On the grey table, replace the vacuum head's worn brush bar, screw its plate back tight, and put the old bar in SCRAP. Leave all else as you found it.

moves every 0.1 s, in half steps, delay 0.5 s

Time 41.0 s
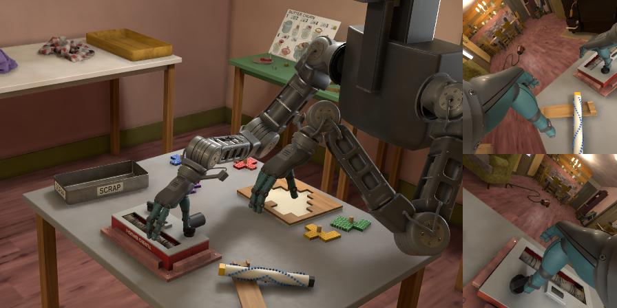C523 R472715617491599490433486427096t514486622i523606624m506606625r490540566e533687719 L536673585500600500584500554096t515512623i521394624m504394625r487393622e621683572

R498498466
R513498467t503504501
R527498470
R536500486t504501500
R540502502t503497500
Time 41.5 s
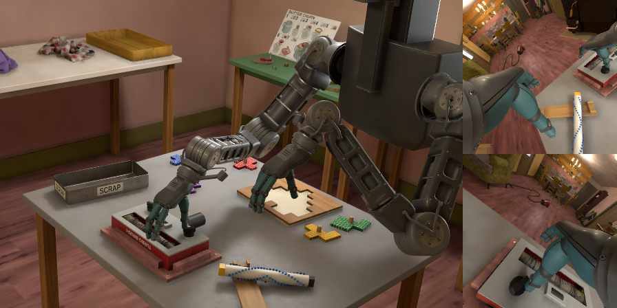C523 R471715615491599490433486427096t513488623i523606624m506606625r490540566e532687717 L536673585500600500584500554096t515512623i521394624m504394625r487393622e621683572

R534500522t501495499
R525500534t499495499
R507500540t499497499
R492500537
R474500531
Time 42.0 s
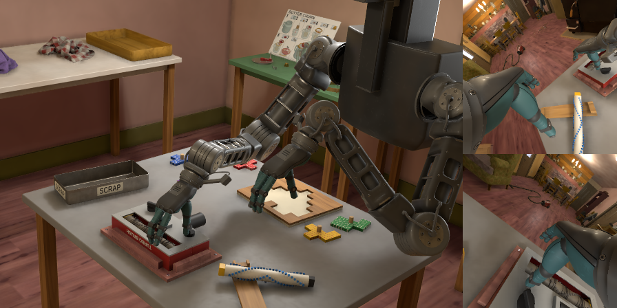C523 R476714609491599490433486427096t516494624i523606624m506606625r490540566e535688713 L536673585500600499584500554096t515512623i521394624m504394625r487393622e621683572

R463500520
R460500503t501500500
R460500487
R471500471t498503501
R484498461t496505502
